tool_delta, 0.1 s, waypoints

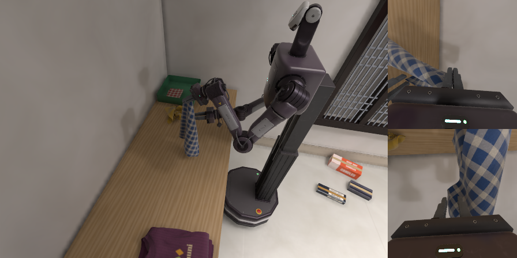R 29 846 966, -98 21 7, -7 0 -100, 26. L -34 667 891, -80 57 17, -56 -82 12, 2. Base. Camera 1145, 2 70 71, 100 -2 0

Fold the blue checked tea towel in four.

R500500500 L500500500500499499498 B500499500
